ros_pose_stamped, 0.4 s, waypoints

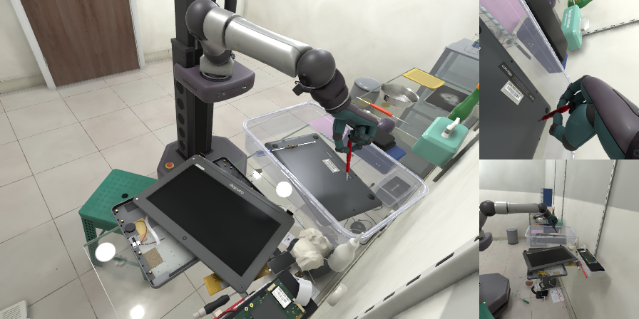R 740 -110 98, 50 -18 -85, 33 94 0, 1, tips 18 34 106, 19 55 108, 7 45 63, -10 43 56, -22 42 51. Camera 878 -664 503, -48 53 -70, 65 75 12
pose: {position: {x: 0.7404, y: -0.1097, z: 0.0976}, orientation: {x: 0.159, y: 0.948, z: -0.047, w: 0.271}}
gripper: {position: 0.0006}
thumb: {thumb_x: 0.0184, thumb_y: 0.0344, thumb_z: 0.1062}
index: {index_x: 0.0190, index_y: 0.0549, index_z: 0.1077}
middle: {middle_x: 0.0067, middle_y: 0.0453, middle_z: 0.0629}
ring: {ring_x: -0.0105, ring_y: 0.0426, ring_z: 0.0561}
little: {little_x: -0.0221, little_y: 0.0422, little_z: 0.0513}

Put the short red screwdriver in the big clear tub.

pose: {position: {x: 0.7373, y: -0.1093, z: 0.0748}, orientation: {x: 0.160, y: 0.950, z: -0.044, w: 0.265}}
gripper: {position: 0.0000}
thumb: {thumb_x: 0.0187, thumb_y: 0.0395, thumb_z: 0.1041}
index: {index_x: 0.0191, index_y: 0.0497, index_z: 0.1049}
middle: {middle_x: 0.0067, middle_y: 0.0454, middle_z: 0.0629}
ring: {ring_x: -0.0106, ring_y: 0.0426, ring_z: 0.0560}
little: {little_x: -0.0217, little_y: 0.0422, little_z: 0.0514}
